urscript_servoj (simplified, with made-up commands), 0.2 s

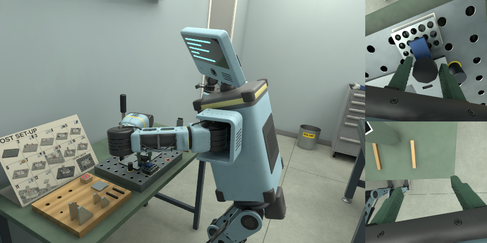R joints 106 94 -72 128 95 -94 26, 346 -436 208, 14 2 -99, 14 -99 0, 81. L joints 105 35 -95 112 83 -84 -138, 431 130 71, 0 0 -100, 58 81 0, 45. Torso joints 456. Base. Camera -216 1086 719, 40 -85 -35, -89 -45 6
right: servoj([1.8483, 1.6409, -1.2532, 2.2287, 1.6611, -1.6324, 0.4509])
right: rq_move(67)
left: servoj([1.8319, 0.6187, -1.6553, 1.9531, 1.4466, -1.4722, -2.4164])
left: rq_move(150)
set_torso([0.456])
set_base([0.000, 0.000, 0.0000])

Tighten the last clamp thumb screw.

left: servoj([1.8258, 0.6194, -1.6483, 1.9528, 1.4438, -1.4770, -2.3131])
set_base([0.000, 0.000, -0.0002])
